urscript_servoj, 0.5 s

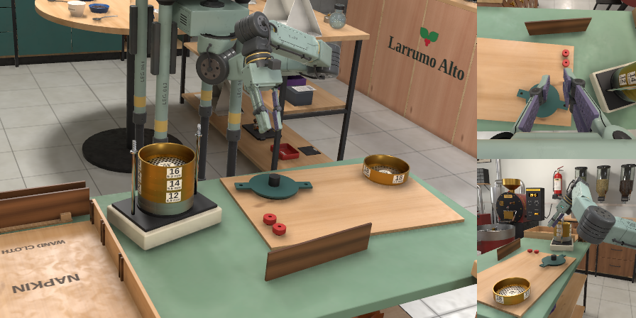R joints -41 101 63 109 105 96 -66, 780 -110 216, 61 -3 -80, -1 -100 3, 24. Torso joints 618. Base. Camera 2047 -870 805, -80 43 -42, 44 90 8
servoj([-0.7216, 1.7690, 1.1028, 1.9049, 1.8270, 1.6747, -1.1483])
rq_move(204)
set_torso([0.618])
set_base([0.000, 0.000, 0.0000])

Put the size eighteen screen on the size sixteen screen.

servoj([-0.9621, 1.6559, 1.1282, 1.9937, 1.8973, 1.6569, -1.0959])
